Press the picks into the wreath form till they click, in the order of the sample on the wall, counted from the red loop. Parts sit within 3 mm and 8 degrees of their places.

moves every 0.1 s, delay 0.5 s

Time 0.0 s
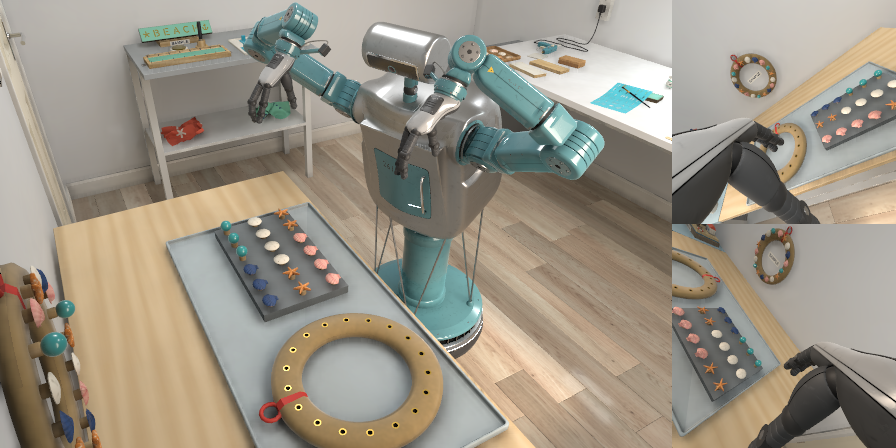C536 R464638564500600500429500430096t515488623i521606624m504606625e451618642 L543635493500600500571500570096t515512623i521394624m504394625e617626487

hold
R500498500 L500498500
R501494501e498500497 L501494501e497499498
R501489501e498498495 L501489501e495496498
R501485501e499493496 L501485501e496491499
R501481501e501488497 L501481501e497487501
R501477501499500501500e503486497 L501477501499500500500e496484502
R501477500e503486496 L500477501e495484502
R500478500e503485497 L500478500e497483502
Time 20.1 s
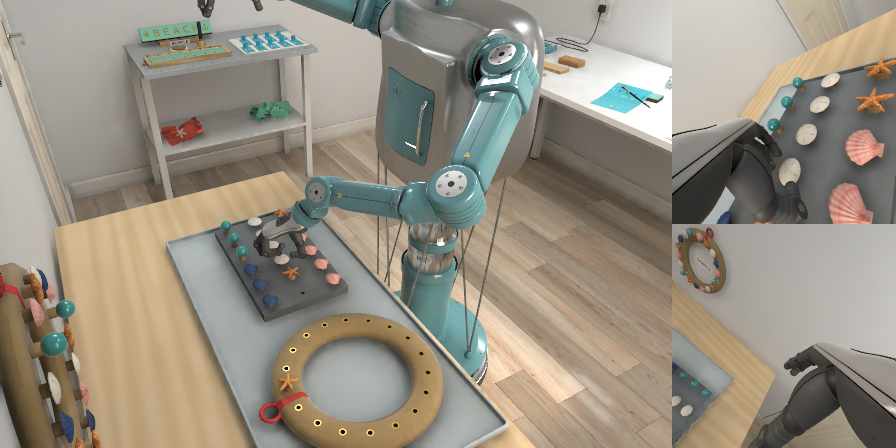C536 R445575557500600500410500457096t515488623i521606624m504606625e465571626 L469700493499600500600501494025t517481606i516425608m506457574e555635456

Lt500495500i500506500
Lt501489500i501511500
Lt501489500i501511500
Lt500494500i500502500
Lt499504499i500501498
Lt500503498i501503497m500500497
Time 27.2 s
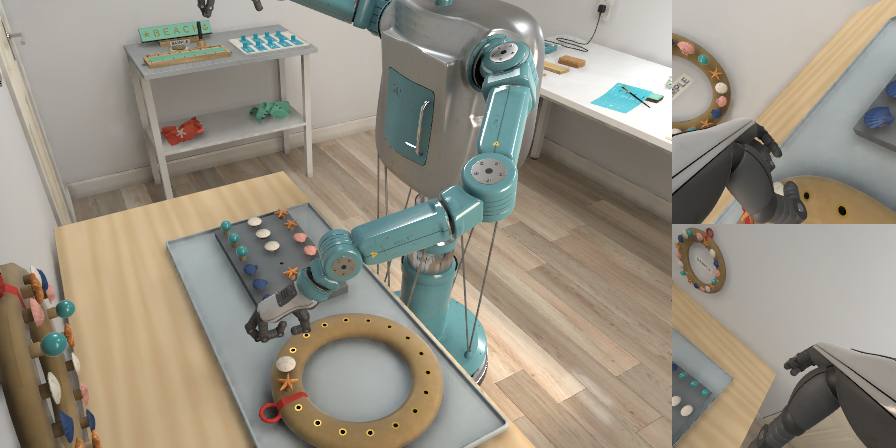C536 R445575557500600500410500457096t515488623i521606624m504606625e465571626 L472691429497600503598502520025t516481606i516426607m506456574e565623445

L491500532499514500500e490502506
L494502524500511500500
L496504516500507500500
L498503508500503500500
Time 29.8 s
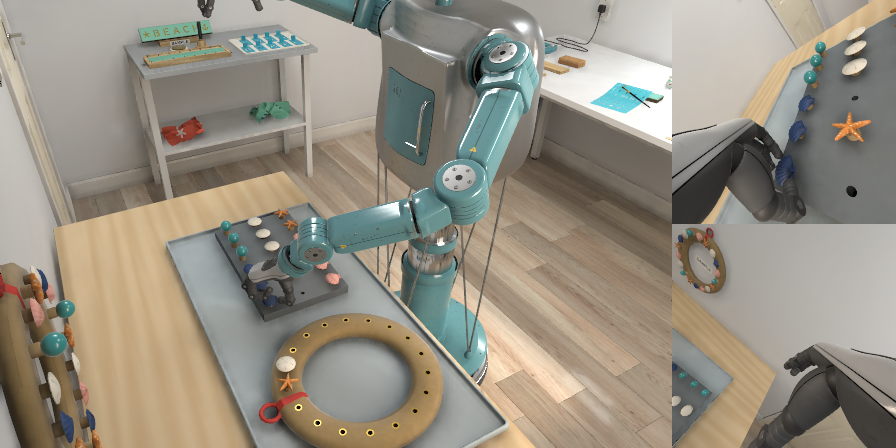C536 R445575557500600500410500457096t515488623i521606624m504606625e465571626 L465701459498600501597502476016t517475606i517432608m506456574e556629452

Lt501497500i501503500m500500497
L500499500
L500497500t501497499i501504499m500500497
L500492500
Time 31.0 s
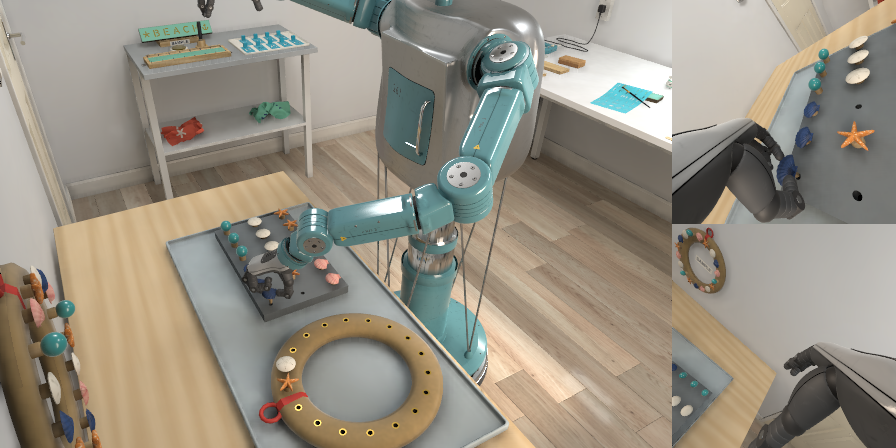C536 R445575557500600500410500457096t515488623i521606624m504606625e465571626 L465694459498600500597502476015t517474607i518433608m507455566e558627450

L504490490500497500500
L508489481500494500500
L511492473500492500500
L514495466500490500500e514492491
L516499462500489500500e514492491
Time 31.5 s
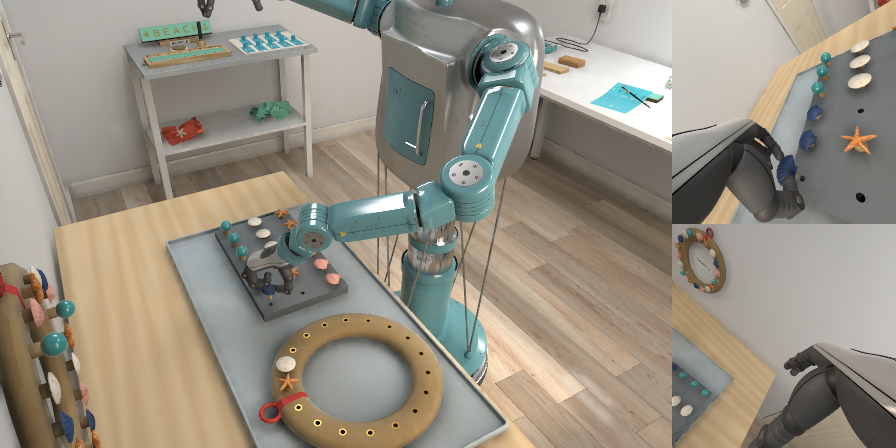C536 R445575557500600500410500457096t515488623i521606624m504606625e465571626 L465693459498600501597502476015t517474607i518433608m507455565e558626449

L516500460500489500500
L516500461500489500500
L515501464500490500500
L512505470500492500500
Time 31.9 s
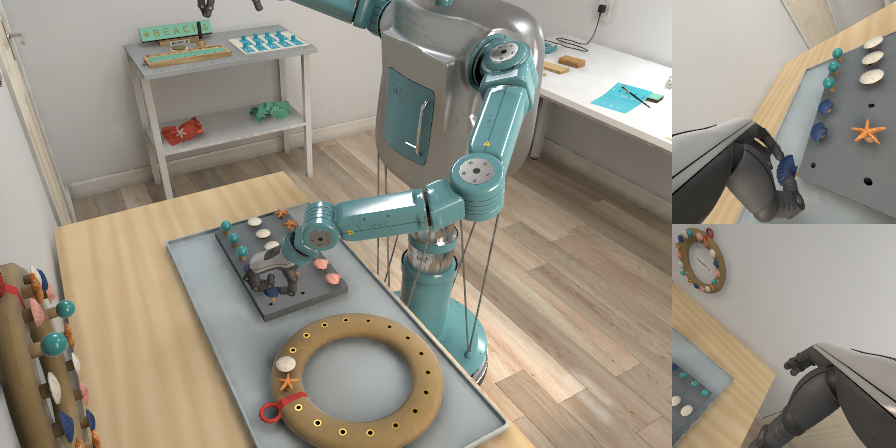C536 R445575557500600500410500457096t515488623i521606624m504606625e465571626 L469689449498600500599502485015t517474607i518433608m507455565e563623446

L508508479499494500500
L504510489499496500500
L502507496
hold
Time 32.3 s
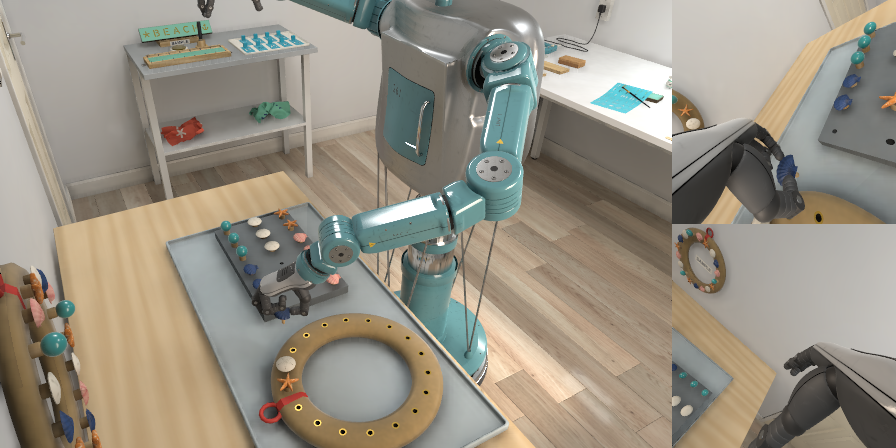C536 R445575557500600500410500457096t515488623i521606624m504606625e465571626 L476689431498600500600502504015t517474607i518433608m507455565e569621443

hold
L500504500
L501508500
L501509500
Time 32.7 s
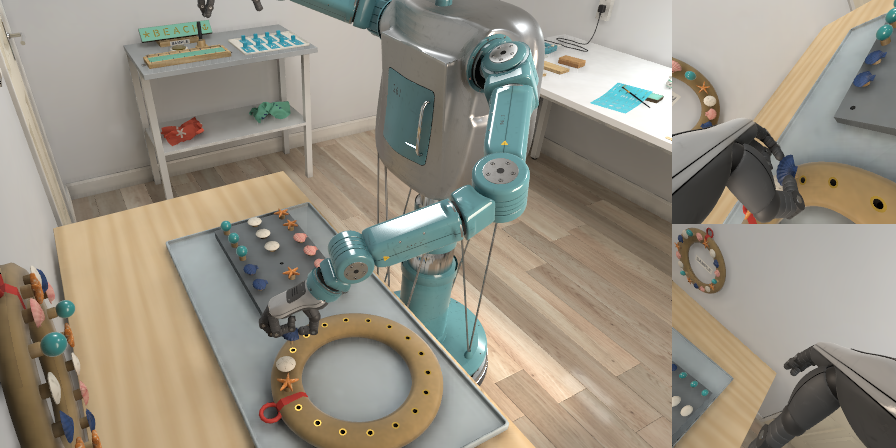C536 R445575557500600500410500457096t515488623i521606624m504606625e465571626 L479692424498600500599502510015t517474607i518433608m507455565e569622444

L500509499m500500499
L499510500
L500511500
L501512500i500504499
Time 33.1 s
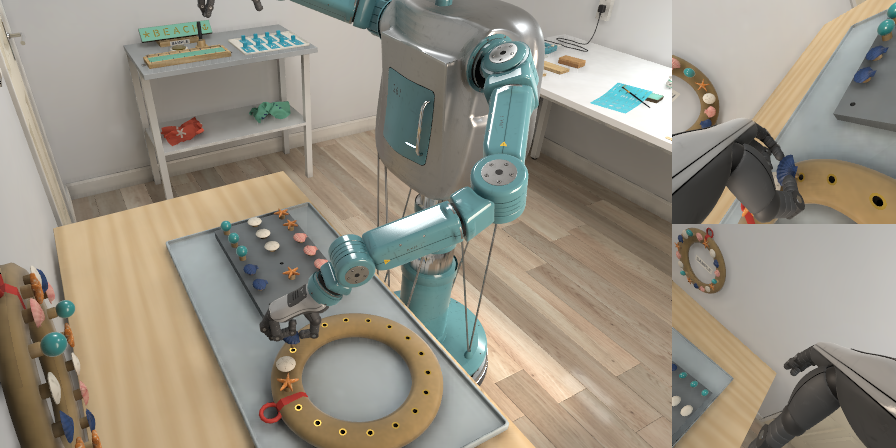C536 R445575557500600500410500457096t515488623i521606624m504606625e465571626 L479694425498600500599502510015t517474607i518433608m507455565e569623444

L502511500
L503511500
hold
hold
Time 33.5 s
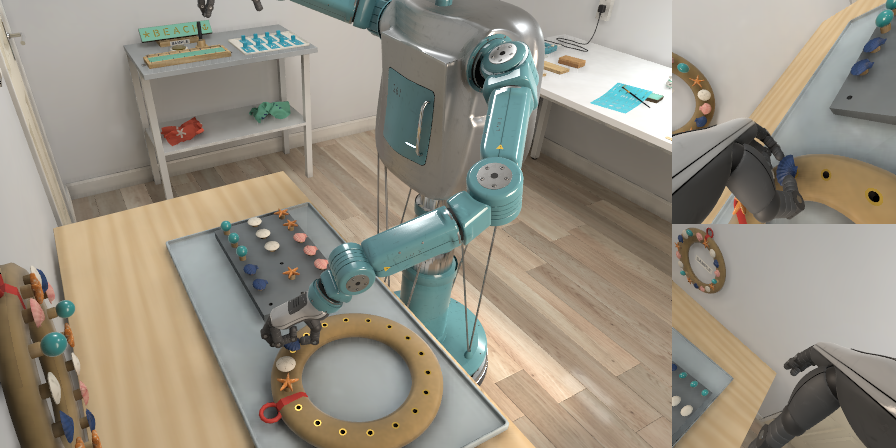C536 R445575557500600500410500457096t515488623i521606624m504606625e465571626 L479698424498600499600502510015t517474607i518433608m507455565e568626445

L502510500
L502509500t500498500i500503500
L501505500t500499500i500501500
L500501500t500501500i500499500
L500500500t500502500
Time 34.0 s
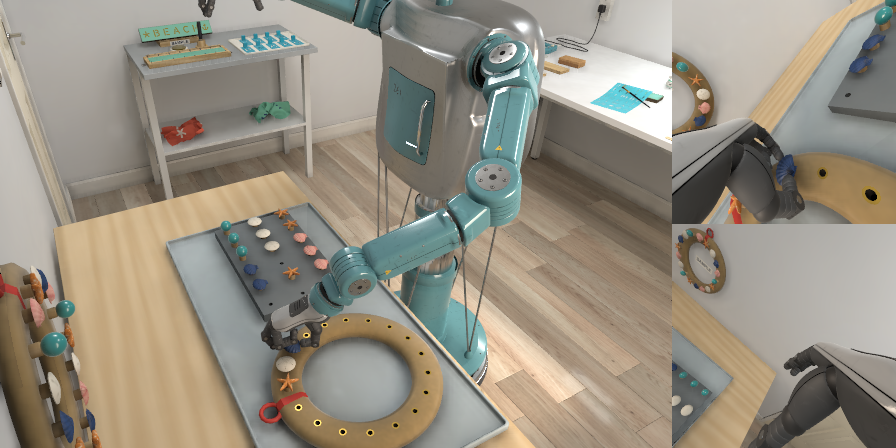C536 R446575558500600500410500457096t515488623i521606624m504606625e465571626 L479699424497600499599503510015t517474606i517432607m507455565e568626446

Lt500503500i500498500
L500499500t500503500i500497500
Lt499504500i499495500
L499497500m500501504
L500494500m500501507
L501489503500501500500t500501501m500501507
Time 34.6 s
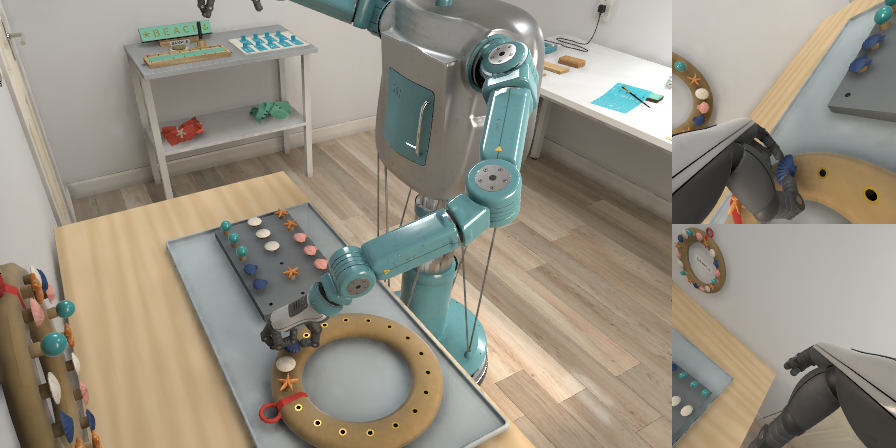C536 R445575557500600500410500457096t515488623i521606624m504606625e465571626 L479699424498600499599502510017t517475606i517432607m507455565e568626446

L503485507500502500500m500500505
L507485518501504500500m500500503
L512489530501506500500e519489492
L515495541500508500500
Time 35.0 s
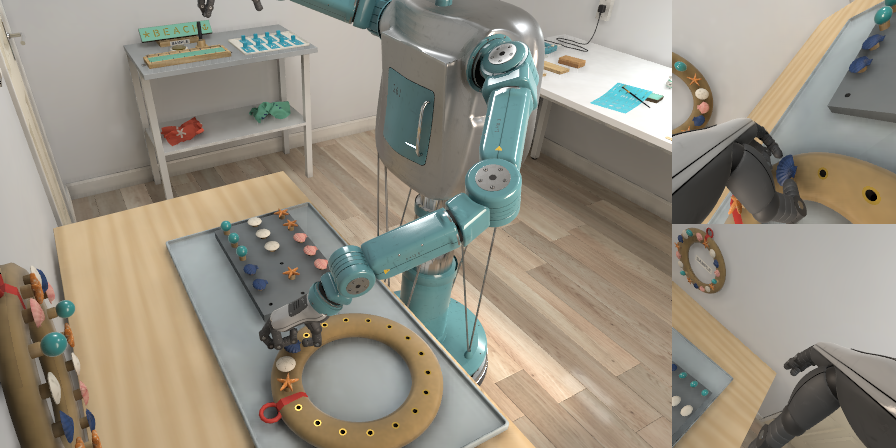C536 R445575557500600500410500457096t515488623i521606624m504606625e465571626 L479698425498600499599502510023t516479606i517427607m507456567e568625445

L517498546500509500500
L518501548500509499500m500500501
L517501548501509499500
L517500548501509500500
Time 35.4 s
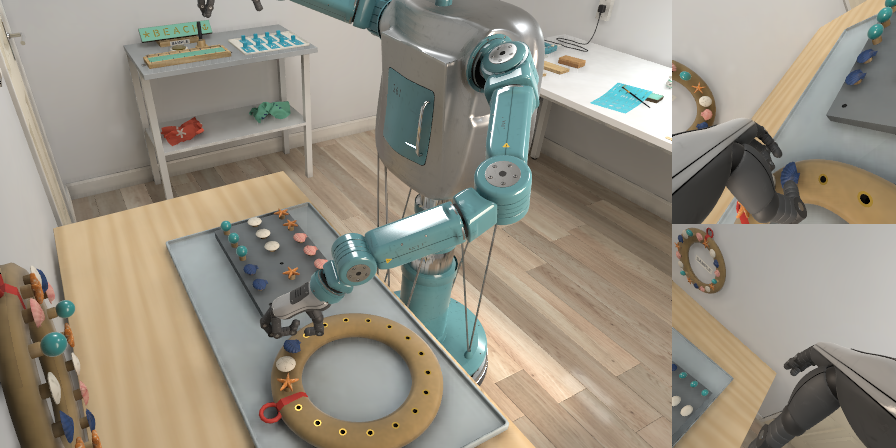C536 R445575557500600500410500457096t515488623i521606624m504606625e465571626 L481692430498600500600502506024t516480606i516426607m507457573e574622442

L517500547500509500500
L516500543500508500500
L513500536501507500500
L510502527501506499500
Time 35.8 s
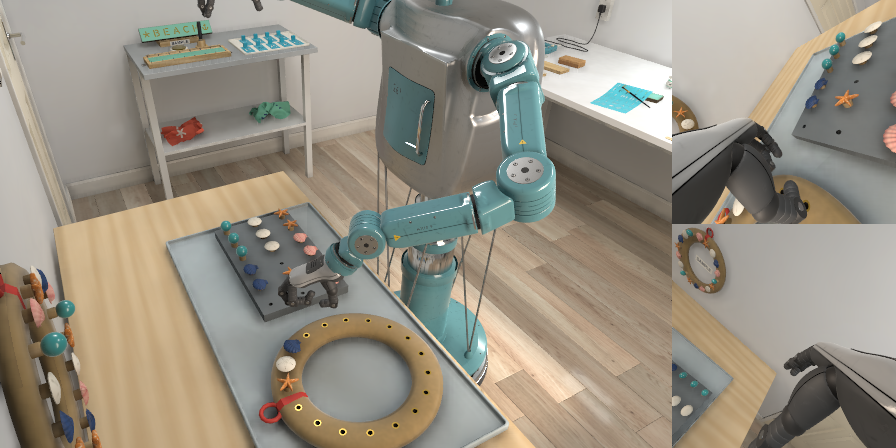C536 R445575557500600500410500457096t515488623i521606624m504606625e465571626 L489692452498600500600502491024t516480607i516426607m507457574e582620441

L507504519501504499500
L503503510500502500500
hold
hold
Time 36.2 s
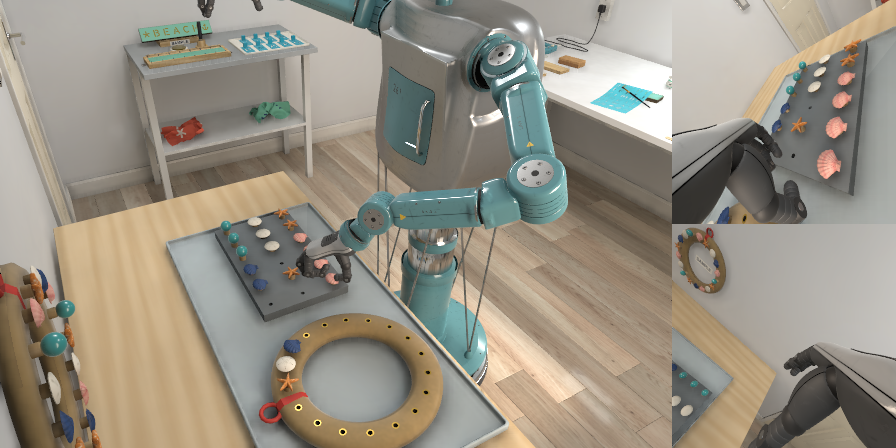C536 R445575557500600500410500457096t515488623i521606624m504606625e465571626 L496691469498600500598502480024t516480607i516426607m507457574e586622441

hold
L501507500
L501514500
L501517500
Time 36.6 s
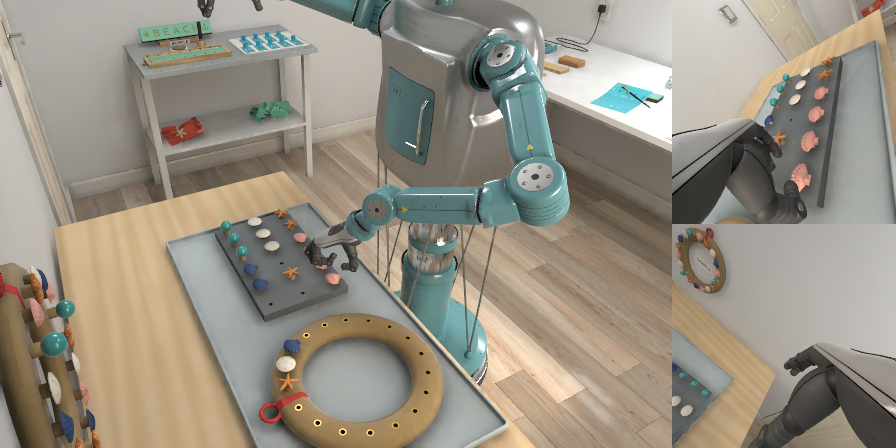C536 R445575557500600500410500457096t515488623i521606624m504606625e465571626 L498692476498600500597502475024t516480607i516426607m507457574e586623442

L500516500
L500513500
L500509500
hold
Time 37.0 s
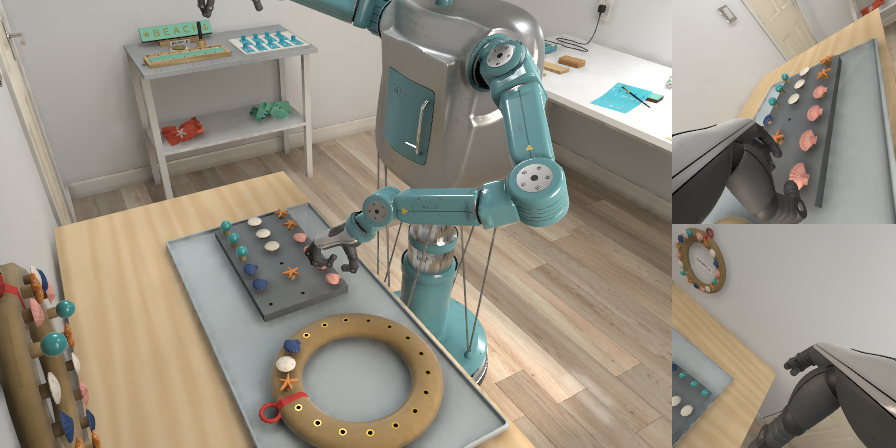C536 R445575557500600500410500457096t515488623i521606624m504606625e465571626 L498695476498600500597502476024t516480607i516426607m507457574e585624442

hold
hold
Lt501494500i501505501
Lt501488500i501511501
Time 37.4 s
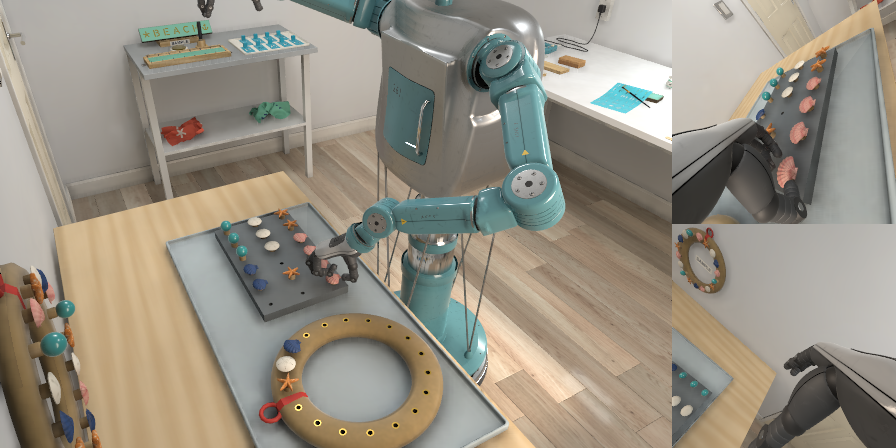C536 R445575557500600500410500457096t515488623i521606624m504606625e465571626 L499701476498600500597502476024t516480607i516426607m507457574e585627443

Lt501490500i501509500
Lt500500499i500500499m500500499
Lt500500498i500500498m500500497
hold
Lt500498499i500503499m500500497
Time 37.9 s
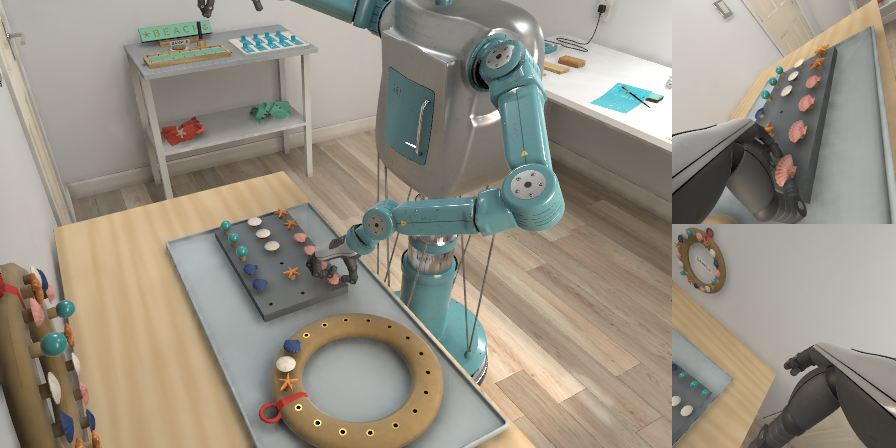C536 R445575557500600500410500457096t515488623i521606624m504606625e465571626 L498701476498600500597502476016t517475607i517431608m507457574e585627443

Lt501497500m500500497
L500499500m500500497
L500498500m500500497
L500495500m500500497
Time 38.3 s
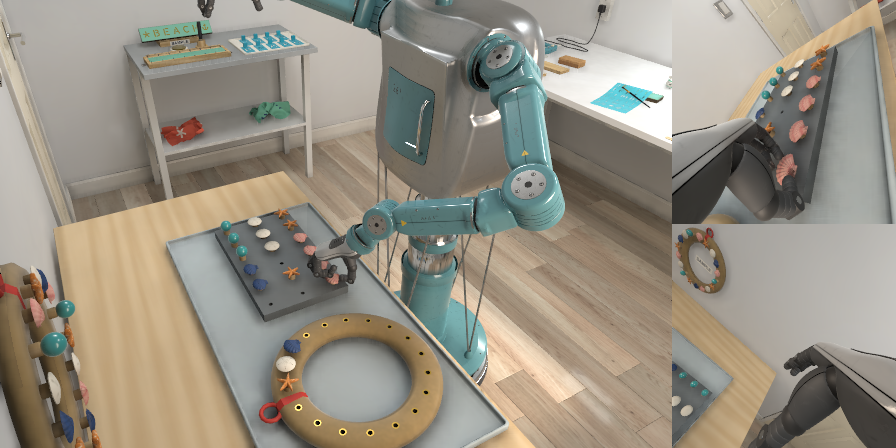C536 R445575557500600500410500457096t515488623i521606624m504606625e465571626 L498701476498600500597502476015t517474606i517432607m507457572e585627443

L500490500t500496499
L500486500e500491496
L500483500
L500486500
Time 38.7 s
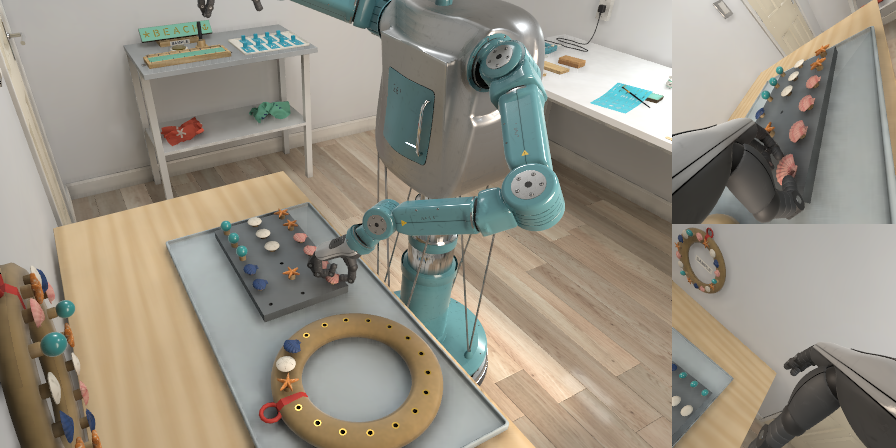C536 R445575557500600500410500457096t515488623i521606624m504606625e465571626 L499701476498600500597502475015t517474606i517432607m507457569e585627443

L500493500t501496499i501504499m500499498
hold
hold
Lm500499498
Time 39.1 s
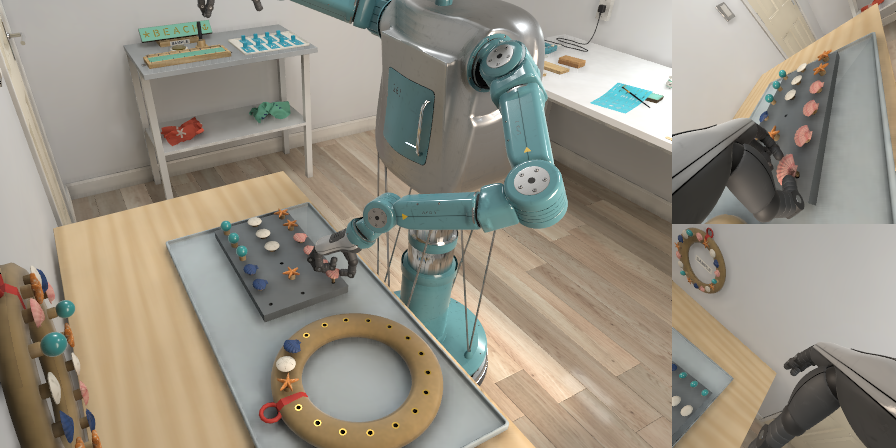C536 R445575557500600500410500457096t515488623i521606624m504606625e465571626 L498695476498600500597502476014t517473606i517432607m507457566e585624442

L499497497500499500500
L498491491
L495489482500498500500
L491491472499496500500
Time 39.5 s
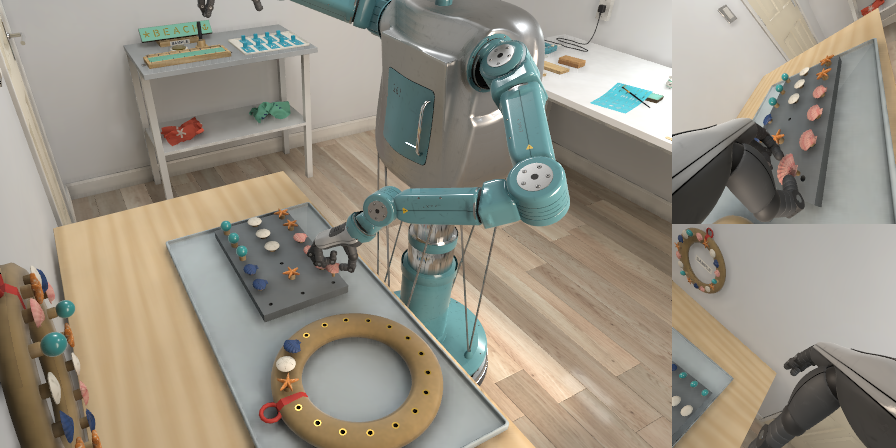C536 R445575557500600500410500457096t515488623i521606624m504606625e465571626 L498693476498600500597502476015t517473607i518432608m507456565e585623441

L488494463499495500500
L486498455499495500500
L485500452499495500500
L485500451498495500500
L486500454498495500500
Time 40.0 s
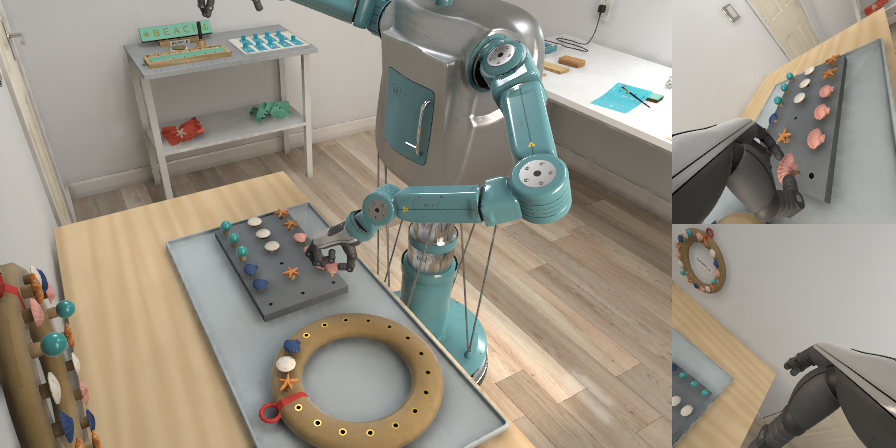C536 R445575557500600500410500457096t515488623i521606624m504606625e465571626 L497690470498600500598502478015t518473607i518432608m507455563e586620440

L487502459498495500500
L490505469499496500500
L494509481
L497509490499499500500
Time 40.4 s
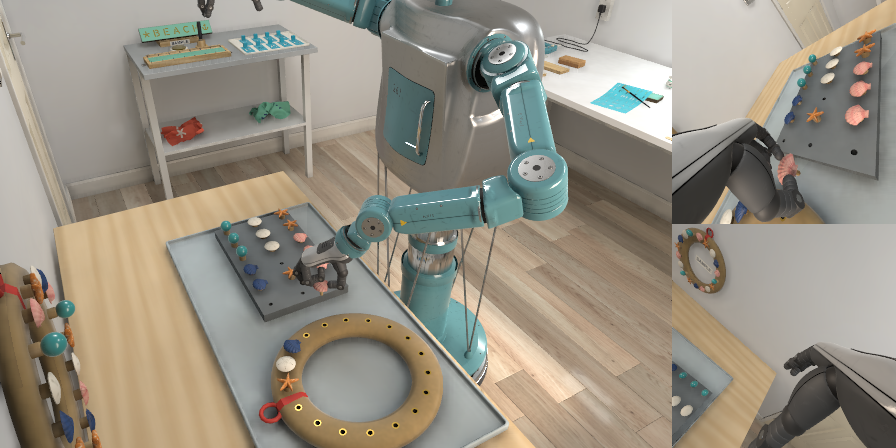C536 R445575557500600500410500457096t515488623i521606624m504606625e465571626 L491689451499600498599501485015t518473607i518432608m507455563e582619440

hold
hold
hold
L500501500
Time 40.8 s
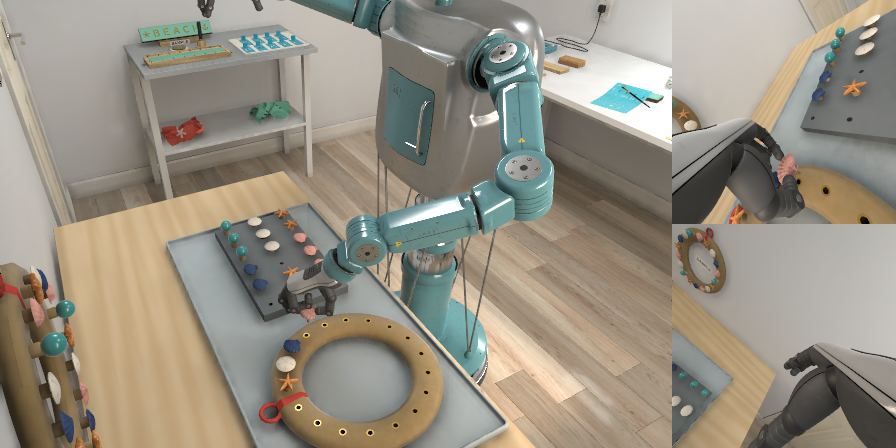C536 R445575557500600500410500457096t515488623i521606624m504606625e465571626 L485690435499600497600501492015t518473607i518432608m507455563e577620441

hold
L500505501
L500508501
L500510500t500497499i500503499m500501501
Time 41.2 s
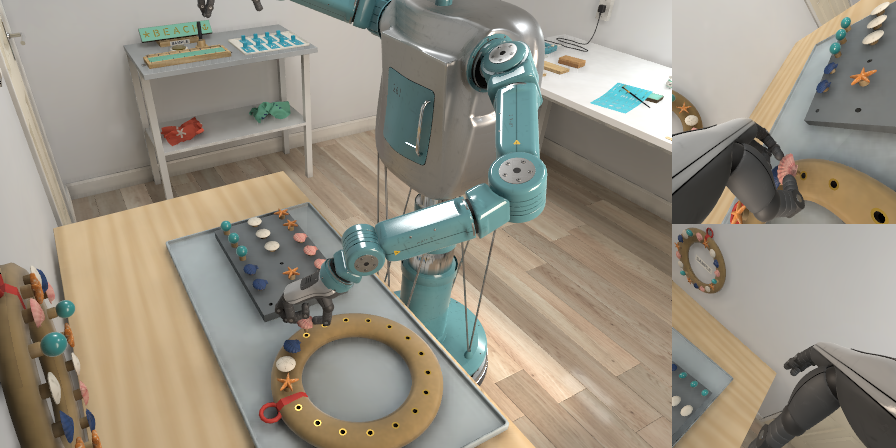C536 R445575557500600500410500457096t515488623i521606624m504606625e465571626 L485692433499600496600501492015t518473607i518432608m507455563e576621442

L500509500
L500510500
L500510500m500500501
L501512500
